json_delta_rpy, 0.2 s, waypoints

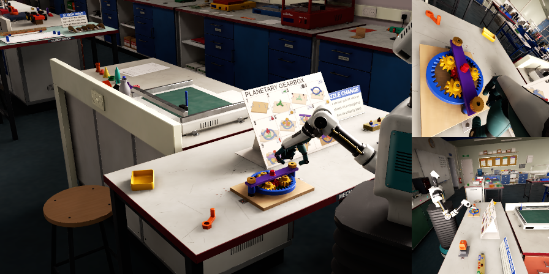R 474 -290 69, 0 0 -100, 91 42 0, 31, tips 16 15 108, 16 79 108, 6 44 74, -10 40 66, -22 40 59. Base. Camera -259 1246 885, 55 -75 -38, -81 -58 -3

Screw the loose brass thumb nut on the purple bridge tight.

{"arm": {"position": {"x": -3.8, "y": 5.5, "z": 0.0}, "rotation": {"roll": 0.1, "pitch": 0.0, "yaw": 12.5}, "grip": 0.26, "thumb": {"thumb_x": 0.3, "thumb_y": 4.5, "thumb_z": -0.8}, "index": {"index_x": 0.8, "index_y": -4.1, "index_z": -1.0}, "middle": {"middle_x": 0.0, "middle_y": 0.0, "middle_z": -1.0}, "ring": {"ring_x": -0.1, "ring_y": 0.9, "ring_z": -0.6}, "little": {"little_x": 0.7, "little_y": 0.1, "little_z": -0.5}}}
